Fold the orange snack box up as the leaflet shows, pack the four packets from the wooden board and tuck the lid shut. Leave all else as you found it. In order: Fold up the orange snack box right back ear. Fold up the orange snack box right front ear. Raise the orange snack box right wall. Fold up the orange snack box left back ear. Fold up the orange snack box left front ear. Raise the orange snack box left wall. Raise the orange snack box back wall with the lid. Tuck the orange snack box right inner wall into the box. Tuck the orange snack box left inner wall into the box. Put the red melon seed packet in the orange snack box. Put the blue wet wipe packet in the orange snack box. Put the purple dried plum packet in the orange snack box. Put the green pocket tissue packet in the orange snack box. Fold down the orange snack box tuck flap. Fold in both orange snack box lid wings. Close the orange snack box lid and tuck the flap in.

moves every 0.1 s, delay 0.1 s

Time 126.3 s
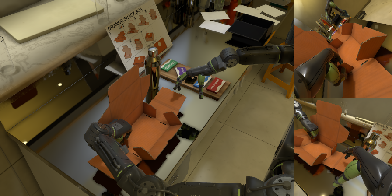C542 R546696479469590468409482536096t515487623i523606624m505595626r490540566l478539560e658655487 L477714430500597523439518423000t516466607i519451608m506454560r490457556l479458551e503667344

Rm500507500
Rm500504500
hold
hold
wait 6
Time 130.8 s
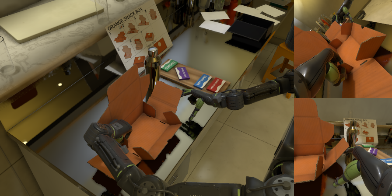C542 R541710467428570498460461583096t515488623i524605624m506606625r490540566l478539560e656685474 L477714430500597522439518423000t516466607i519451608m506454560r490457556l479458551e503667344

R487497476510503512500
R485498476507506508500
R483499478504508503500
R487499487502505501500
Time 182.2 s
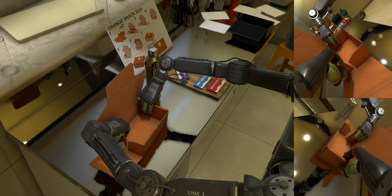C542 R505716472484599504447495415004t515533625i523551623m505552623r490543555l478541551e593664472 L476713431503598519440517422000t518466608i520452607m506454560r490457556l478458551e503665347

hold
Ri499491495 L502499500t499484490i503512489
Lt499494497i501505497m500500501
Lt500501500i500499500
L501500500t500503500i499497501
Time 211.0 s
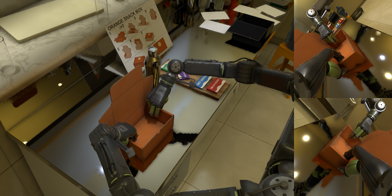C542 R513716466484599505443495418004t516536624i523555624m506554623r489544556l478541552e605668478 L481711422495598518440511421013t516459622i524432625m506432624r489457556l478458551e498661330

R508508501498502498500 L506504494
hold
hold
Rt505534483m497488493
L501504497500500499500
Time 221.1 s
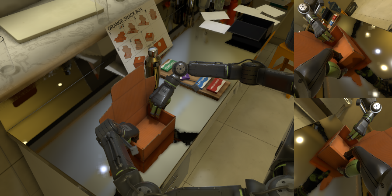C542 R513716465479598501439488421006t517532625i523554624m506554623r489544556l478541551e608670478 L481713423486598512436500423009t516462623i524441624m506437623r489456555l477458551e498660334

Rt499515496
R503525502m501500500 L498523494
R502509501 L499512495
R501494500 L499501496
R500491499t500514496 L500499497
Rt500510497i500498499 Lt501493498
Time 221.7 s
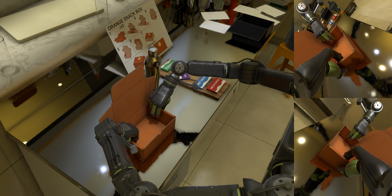C542 R513715465483599500439489422006t516534625i523555625m507555624r489544557l478541551e608669479 L481713423488599509436499423008t515461623i524440625m506437623r489456555l477458551e498659333

Rt500503499i500499499m500499499r500501500 Lt500498500i500501500
Rt500498500i500501500m500500499 Lt500502500i500499500m500499500
Rt500496500i500503500m500503500 Lt500504500i500497500m500496500
Rt500495500i500505500m500505500 Lt500505500i500495500m500494500
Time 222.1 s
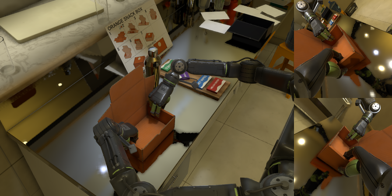C542 R514714465483598499439488422009t516532625i523556624m507556624r489545556l478541551e609669479 L481713422489599509437500423010t515463624i524439625m506437623r489457556l477458551e498659333

Rt499488500i500513501m500515501r500499502l501499504 Lt500513500i500492500m500493501r500501502l501502503
Rt499491500m500513501r500498504l500499503 Lt500511501i500493501m500496502r501503507l501503505
Rt499495500i500509501r500497507l501498506 Lt500509501i500495501r501502507l501501503
Rr500498504l500499503 Lr500502510l501502503
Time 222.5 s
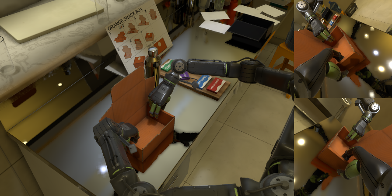C542 R514714465483598498438488422030t515523625i523567625m507568625r490543559l478540553e609669479 L481713422489599509437500423027t515473624i524432625m506430624r490458558l478460554e498659333

Li500499500r500501509l501501503
Rr500500502l501500502 Li500499500m500499500r500500510
R500499500l501500502
R500497500500501500500 L501504499500501499500l500500502
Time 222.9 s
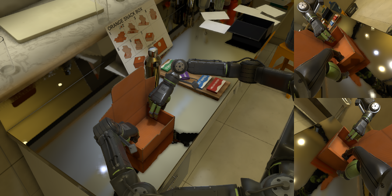C542 R514714465483598498438488422033t515522625i523570626m507571625r490542563l478539557e609669479 L481712422489599509437500423033t515477625i524430626m506430625r490461565l479461558e498659333

R502488499501504499500r500499501l500500502 L505503496506502498500
R504478498502506498500 L509501491512503497500r499498505
R504472496503508497500 L511499487515504497500r499499504e503513470
R504471495504508497500r500499501 L511498486517504498500e505514469
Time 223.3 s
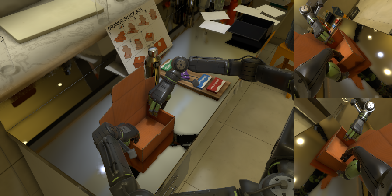C542 R514708465485599501433491426033t515522625i523570626m507571625r490541565l478539559e610665482 L483712421492597522434512426033t515477625i524429626m506429625r490459570l479461560e498662324

R504472496503508497500 L510497487518504498500
R504474497502508497500 L509496489516503497500r500501497
R503484498502505498500 L506496494510502498500r501502496
R502495500501501499500
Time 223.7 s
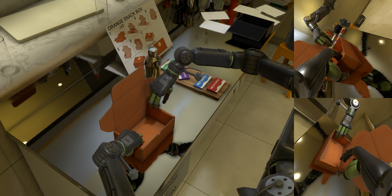C542 R515697463489599507425496434033t515522625i523570626m507571625r490540566l478539560e611660483 L487711417497590544432530433033t515477625i524429626m506429625r490460571l479461560e501668314

L501499501500500500500r500500498
Lr500499498
R503499500500501500500t500495500i500505500m500505500
R511497503499507499500t500483500i500517500m500517500 L501499499
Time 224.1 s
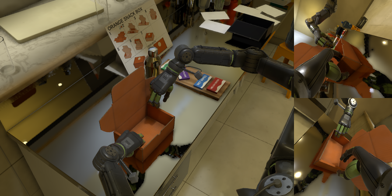C542 R516696463490599508424498435033t515522625i523570626m507571625r490540566l478539560e611659484 L487710417497589546431532435033t515477625i524429626m506429625r490461568l479461560e501669313

R520496508498514499500t500478499i500522499m500522500
R525496511497517499500t500483499i500517499
R525497511497518498500i500509500
R524497511497518498500t500497500e526494507
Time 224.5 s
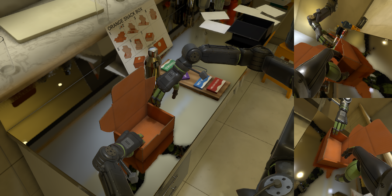C542 R523695466493600507414497449073t515503624i523591625m507592625r490540566l478539560e620659487 L487710416497589546431532435033t515477625i524429626m506429625r490460567l479461560e501669313

R524496510497517498500e526494506
R524496510498517498500e525494505
R524497511498517498500
R526498514497518499500
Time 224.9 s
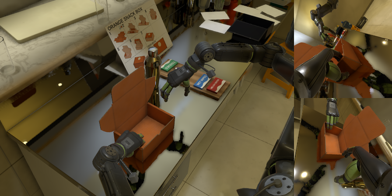C542 R535694472497600504403498478079t515500624i523594626m507594625r490540566l478539560e634656490 L487711416497589546431532435033t515477625i524429626m506429625r490460567l479461560e501669313

R528499517497518499500
R531501521498517498500
R533502525499517499500
R535505530499517499500
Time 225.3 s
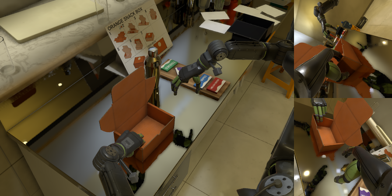C542 R546694479499600501400499502079t515500624i523594626m507594625r490540566l478539560e645654490 L487710416497589546431532435033t515477625i524429626m506429625r490460567l479461560e501669313

R536507533499515499500
R535508534500514500500
R534509535500514500500
R534509536500513500500
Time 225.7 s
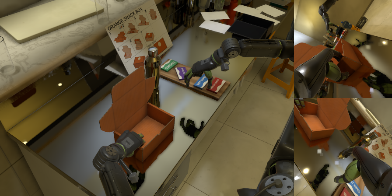C542 R561697493500600500403500526079t515500624i523594626m507594625r490540566l478539560e661651487 L487710417497589546431532435033t515477625i524429626m506429625r490460567l479461560e501669313

R534508535500513500500
R534508535500513500500
R534509535500513500500
R534509535500513500500
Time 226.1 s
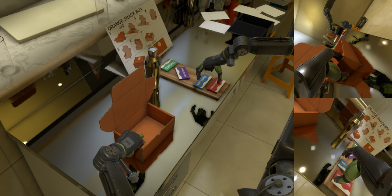C542 R577701509500600499410500545079t515500624i523594626m507594625r490540566l478539560e673646483 L487710417497589546431532435033t515477625i524429626m506429625r490460567l479461560e501669313

R532508533501512500500
R520504520501507499500
R507500505
hold
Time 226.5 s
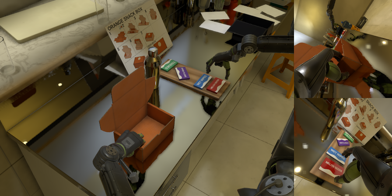C542 R589705522500600500419500558079t515500624i523594626m507594625r490540566l478539560e679642480 L487710417497589546431532435033t515477625i524429626m506429625r490460567l479461560e501669313

R500498498500500500500
hold
R500499499
hold
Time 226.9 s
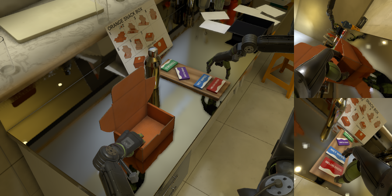C542 R590705523500600500419500559079t515500624i523594626m507594625r490540566l478539560e679642480 L487710417497589546431532435033t515477625i524429626m506429625r490460567l479461560e501669313

hold
hold
R499498498
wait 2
R500499499
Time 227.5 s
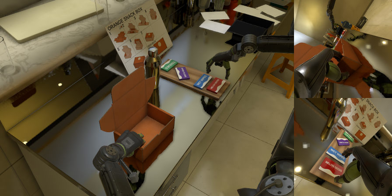C542 R589705522500600500419500559079t515500624i523594626m507594625r490540566l478539560e679642480 L487710417497589546431532435033t515477625i524429626m506429625r490460567l479461560e501669313

hold
R507504496
R518513491
R522518489500499500500
R516517491
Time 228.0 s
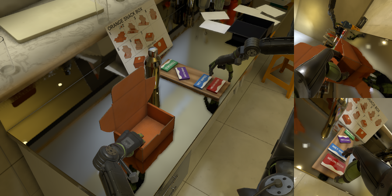C542 R594709520500600500419500558079t515500624i523594626m507594625r490540566l478539560e681640479 L487710417497589546431532435033t515477625i524429626m506429625r490460567l479461560e501669313

R508515495
R502513498
R500509499
R500504499
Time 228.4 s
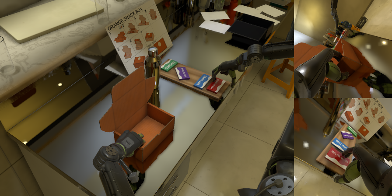C542 R597716519500600499418500558079t515500624i523594626m507594625r490540566l478539560e683639478 L487711417497589546431532435033t515477625i524429626m506429625r490460567l479461560e501669314

hold
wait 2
R500498499
R500497499
hold
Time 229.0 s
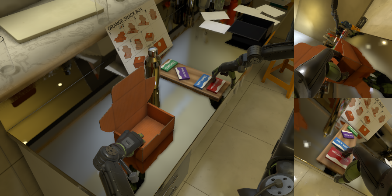C542 R597717519500600499418500558079t515500624i523594626m507594625r490540566l478539560e683640478 L487710417497589546431532435033t515477625i524429626m506429625r490460567l479461560e501669313

hold
R500498499
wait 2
R500499499
R500500499
R501501499
